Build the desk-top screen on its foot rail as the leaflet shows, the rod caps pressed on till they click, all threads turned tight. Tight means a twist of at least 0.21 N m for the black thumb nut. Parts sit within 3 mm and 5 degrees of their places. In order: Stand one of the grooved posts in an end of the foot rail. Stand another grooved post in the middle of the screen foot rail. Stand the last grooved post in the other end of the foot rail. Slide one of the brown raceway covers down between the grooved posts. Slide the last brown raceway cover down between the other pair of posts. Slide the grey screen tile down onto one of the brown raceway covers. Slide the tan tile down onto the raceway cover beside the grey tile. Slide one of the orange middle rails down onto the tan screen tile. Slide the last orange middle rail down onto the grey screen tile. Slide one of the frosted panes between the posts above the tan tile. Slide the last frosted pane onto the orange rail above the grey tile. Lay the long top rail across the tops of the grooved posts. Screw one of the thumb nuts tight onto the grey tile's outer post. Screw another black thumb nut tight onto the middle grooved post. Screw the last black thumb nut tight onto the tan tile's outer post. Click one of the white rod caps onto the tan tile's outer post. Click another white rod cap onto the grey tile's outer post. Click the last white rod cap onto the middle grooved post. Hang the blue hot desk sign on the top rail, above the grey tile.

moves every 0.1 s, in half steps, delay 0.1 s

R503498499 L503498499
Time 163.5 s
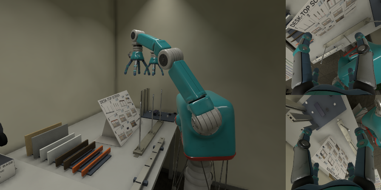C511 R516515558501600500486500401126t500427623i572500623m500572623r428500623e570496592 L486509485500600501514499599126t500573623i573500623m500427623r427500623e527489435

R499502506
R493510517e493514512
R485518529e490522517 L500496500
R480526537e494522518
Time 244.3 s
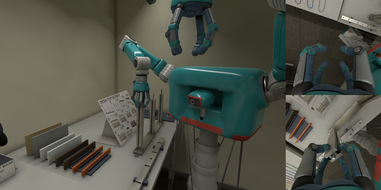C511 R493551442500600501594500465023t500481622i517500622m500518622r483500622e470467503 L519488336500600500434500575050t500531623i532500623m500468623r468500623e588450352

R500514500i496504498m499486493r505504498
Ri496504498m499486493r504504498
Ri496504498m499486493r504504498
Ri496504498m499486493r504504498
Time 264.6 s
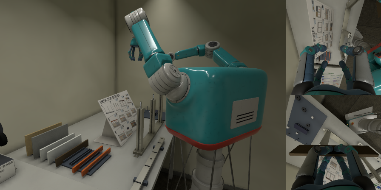C511 R543537538501600500448501414009t500489622i511500622m500511621r489500622e614468525 L483488504500600500586500552050t500532623i532500623m500468623r468500623e487450433

R458494457502536501500i482503489r518503489
R458496457499536502500i482503489r518503489
R459496459499536502500i482503489r518503489
R459494459500534500500i482503489r518503489
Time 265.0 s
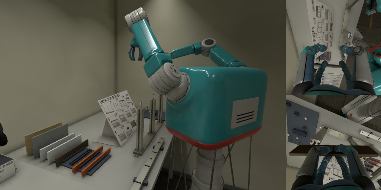C511 R533537528500600501424501434009t500489622i511500622m500511621r489500622e602465518 L484488504500600500586500552050t500532623i532500623m500468623r468500623e487450433

R462494461500532500500i482503489r518503489
R470496468500526500500i482503489r518503489
R478496478502520501500i482503489r518503489
R484496484502514501500i482503489r518503489
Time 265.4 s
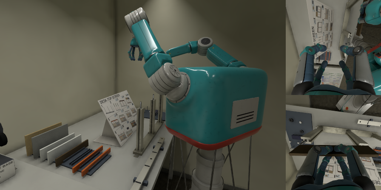C511 R526536522501600501414501450009t500489622i511500622m500511621r489500622e596464514 L484488504500600500586500552050t500532623i532500623m500468623r468500623e487450433

R488496486499512502500i482503489r518503489
R491498488499508502500i482503489r518503489
R495500492500504500500i482503489r518503489
Ri482503489r518503489
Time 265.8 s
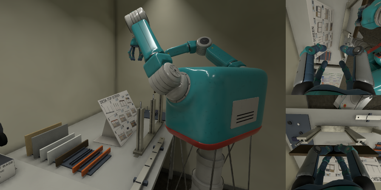C511 R523536520500600501410500457009t500489622i511500622m500511621r489500622e593464512 L484488504500600500586500552050t500532623i532500623m500468623r468500623e487450433

Ri482503489r518503489
Ri482503489r518503489
Ri482503489r518503489
Ri482503489r518503489
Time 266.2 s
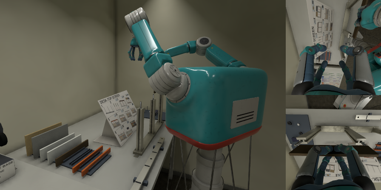C511 R523536520500600501410501457009t500489622i511500622m500511621r489500622e593464512 L484488504500600500586500552050t500532623i532500623m500468623r468500623e487450433

Ri482503489r518503489
Ri482503489r518503489
R502498497i482503489r518503489
Ri482503489r518503489
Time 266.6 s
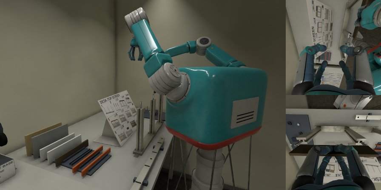C511 R523536520500600501410501457009t500489622i511500622m500511621r489500622e593464512 L483488504500600500586500552050t500532623i532500623m500468623r468500623e487450433

R501496498i482503489r518503489
Ri482503489r518503489
Ri482503489r518503489
Ri482503489r518503489
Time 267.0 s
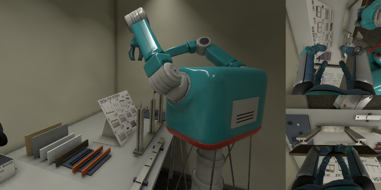C511 R523536519500600501410501457009t500489622i511500622m500511621r489500622e593464512 L483488504500600500585500552050t500532623i532500623m500468623r468500623e487450433

Ri482503489r518503489
Ri482503489r518503489
Ri482503489r518503489
Ri482503489r518503489
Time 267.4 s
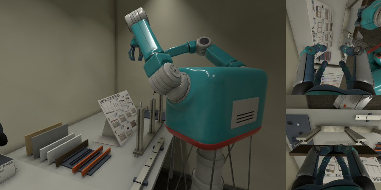C511 R523536519500600501410501457009t500489622i511500622m500511621r489500622e593464512 L483488504500600500585500552050t500532623i532500623m500468623r468500623e487450433

R503496499500502500500i482503489r518503489
Ri482503489r518503489
R501498498i482503489r518503489
R500500500i482503489r518503489
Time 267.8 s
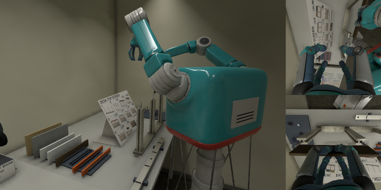C511 R523536520500600501409501458009t500489622i511500622m500511621r489500622e593464512 L483488504500600500585500552050t500532623i532500623m500468623r468500623e487450433

R501500505i482503489r518503489
R501502510i482503489r518503489
R500504512i482503489r518503489
R500514507i482503489r518503489
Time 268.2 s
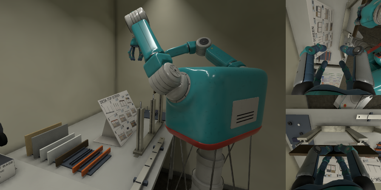C511 R523538522501600501409501458009t500489622i511500622m500511621r489500622e593465513 L484488504500600500585500552050t500532623i532500623m500468623r468500623e487450433

R501524503i482503489r518503489
R501526498500502500500i482503489r518503489
R499522497i482503489r518503489
R501516498i482503489r518503489
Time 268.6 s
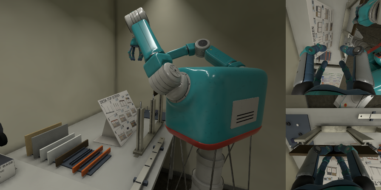C511 R523543522501600501409501458009t500489622i511500622m500511621r489500622e592467514 L483488504500600500585500552050t500532623i532500623m500468623r468500623e487450433

R501510498i482504489r518503489
R501504498i482504489r518504489
Ri482504489r518504489
Ri482504489r518504489
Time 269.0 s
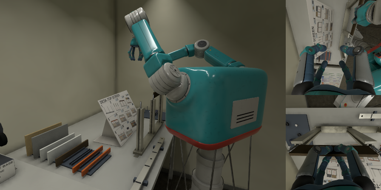C511 R523545522501600501409501458009t500489622i511500622m500511621r489500622e591468514 L483488504500600500585500552050t500532623i532500623m500468623r468500623e487450433

Ri482504489r518504489
Ri482504489r518504489
Ri482504489r518504489
Ri482504489r518504489
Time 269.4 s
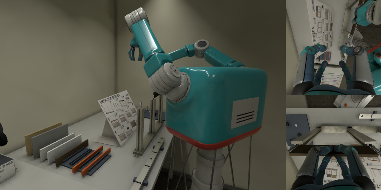C511 R523545522501600501409501458009t500489622i511500622m500511621r489500622e591468514 L483488504500600500585500552050t500532623i532500623m500468623r468500623e487450433

Ri482504489r518504489
Ri482504489r518504489
Ri482504489r518504489
Ri482504489r518504489
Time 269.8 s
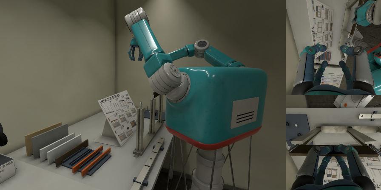C511 R523545522501600501409501458009t500489622i511500622m500511621r489500622e591468514 L483488504500600500585500552050t500532623i532500623m500468623r468500623e487450433

Ri482504489r518504489
R501500498i482504489r518504489
R501504498503498499500i482504488r518504488
R501506498i482504488r518504488
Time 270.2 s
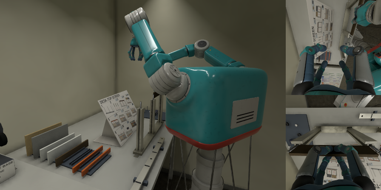C511 R523546522501600501409501458009t500489622i511500622m500511621r489500622e591469514 L483488504500600500585500552050t500532623i532500623m500468623r468500623e487450433

R499506497500498500500i481504488r518504488
R501506498i481504488m500482489r519504488
R501506498i481504488r519504488
R501508498i481504488r519504488
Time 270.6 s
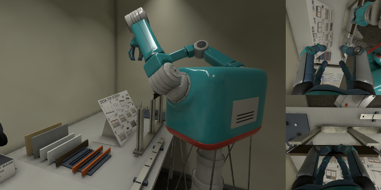C511 R523548522501600501410501457009t500489622i511500622m500511621r489500622e591469514 L483488504500600500585500552050t500532623i532500623m500468623r468500623e487450433

R501508498i481504488r519504488
Ri481504488r519504488
Ri481504488r519504488
Ri481504488r519504488
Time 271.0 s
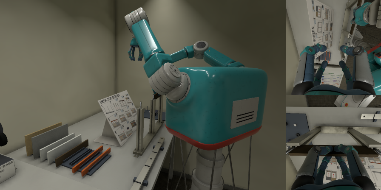C511 R523550522501600501410501457009t500489622i511500622m500511621r489500622e590470515 L483488504500600500585500552050t500532623i532500623m500468623r468500623e487450433

Ri481504488r519504488
R501498498i481504488r519504488
R501512498i481504488r519504488
R501532498i481504488r519504488
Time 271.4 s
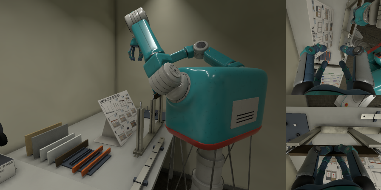C511 R523551522501600501410501457009t500489622i511500622m500511621r489500622e590471515 L483487504500600500585500552050t500532623i532500623m500468623r468500623e487450433

R501554498i481504488r519504488
R501572498i481504488r519504488
R501584498i481504488r519504488
R500590500i481504488r519504488
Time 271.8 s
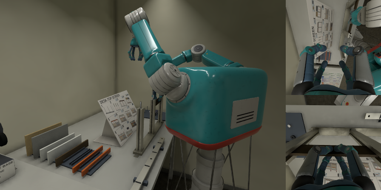C511 R523564522501600501410501457009t500489622i511500622m500511621r489500622e588475516 L483488504500600500585500552050t500532623i532500623m500468623r468500623e487450433

R500592500i481504488r519504488
R500592500i481504488r518504488
R501592498i481504488r518504488
R500590500i481504488r519504488
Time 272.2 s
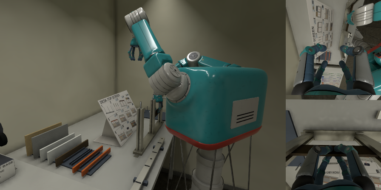C511 R523585522501600501410501457009t500489622i511500622m500511621r489500621e582487518 L483488504500600500585500552050t500532623i532500623m500468623r468500623e487450433

R500576500i481504488r519504488
R500560500i481504488r519504488
R500542500i481504488r519504488
R500530500i481504488r518504488
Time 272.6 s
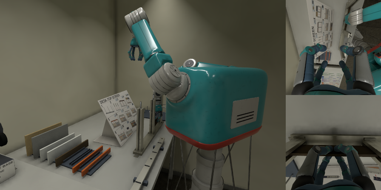C511 R523601522501600501410501457009t500489622i511500622m500511621r489500621e578499518 L484487504500600500585500552050t500532623i532500623m500468623r468500623e487450433

R500516500i481504488r519504488
Ri481504488r518504488
Ri481504488r518504488
Ri481504488r518504488
Ri481504488r519504488
R500500500i481504488m501481489r519504488
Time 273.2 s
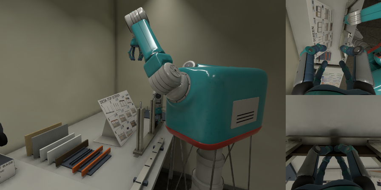C511 R523605522501600501410501457009t500489622i511500622m500511621r489500621e577503518 L484487504500600500585500552050t500532623i532500623m500468623r468500623e487450433

R500504500i481504488r519504488
R500504500i481504488r519504488
R500504500i481504488r518504489
R500506500i481504489m501482489r518504489
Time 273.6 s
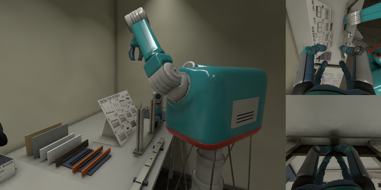C511 R523606522501600501410501457009t500489622i511500622m500511622r489500621e577504518 L483487504500600500585500552050t500532623i532500623m500468623r468500623e487450433

R501498498i482504489m501483490r518504489
Ri482504489r518504489
Ri481504488r518504489
Ri481504488m501482489r518504489
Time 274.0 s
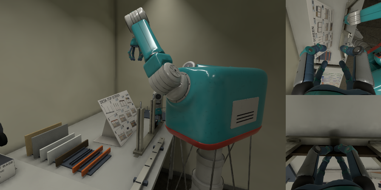C511 R523606522501600501410501457009t500489622i511500622m500511622r489500622e577504518 L483488504500600500585500552050t500532623i532500623m500468623r468500623e487450433

Ri481504488m501482489r518504489
Ri481504489r518504489
Rt500509494i485502491m501486492r515502491
Rt500504498i494501497m500494497r506501497
Rt500499500i501500500m500501500r499500500
R500498500t500498500i502500500m500502500r498500500
Rt500497500i503500500m500503500r497500500
Rt500496500i504500500m500504500r496500500
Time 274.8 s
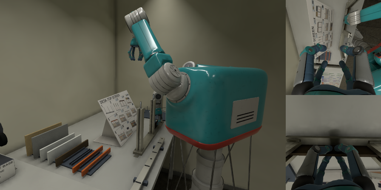C511 R523606522501600501410501457013t500486622i514500622m500513622r487500622e577504518 L484487504500600500585500552050t500532623i532500623m500468623r468500623e487450433

Rt500494501i506500501m500506501r494500501
Rt500494501i506500501m500506501r494500501
Rt500497501
hold
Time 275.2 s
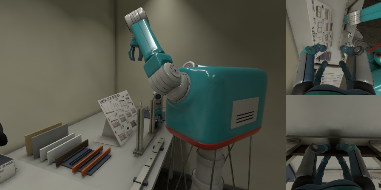C511 R523606522501600501410501457024t500481623i518500623m500518623r482500622e577504518 L483488504500600500585500552050t500532623i532500623m500468623r468500623e487450433

hold
hold
R501476498t500492500i507500500m500508500r492500500
R504454498t500488500i511500500m500511500r489500500
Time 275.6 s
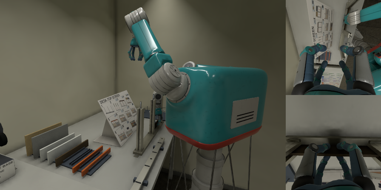C511 R523606522501600501410501457027t500480623i521500623m500521623r479500623e577503518 L483488504500600500585500552050t500532623i532500623m500468623r468500623e487450433

R523444500500498500500t500490500
R547446500500494500500
R569456501500490500500
R585464501500486500500
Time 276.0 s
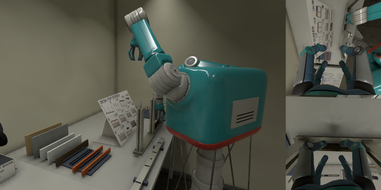C511 R528596522501600501411501455048t500469623i531500623m500530623r470500623e582493520 L483488504500600500585500552050t500532623i532500623m500468623r468500623e487450433

R590468502500486500500
R590468502498486499500
R590470502498486499500
R590470502498486499500
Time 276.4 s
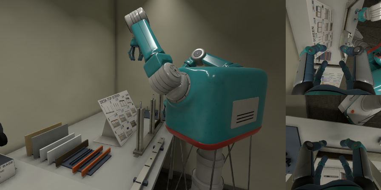C511 R549588523500600501417501445049t500469623i532500623m500531623r469500623e598477525 L483488504500600500585500552050t500532623i532500623m500468623r468500623e487450433

R587470502500486500500
R582470502500488500500
R569476501498490499500
R551482500498492499500
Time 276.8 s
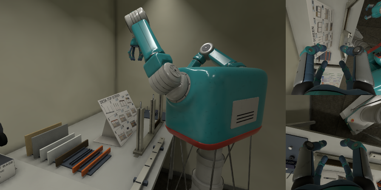C511 R566583523500600500422500438049t500469623i532500623m500531623r469500623e610470525 L483487504500600500585500552050t500532623i532500623m500468623r468500623e487450433

R526488499
R507494500
R501498498
hold
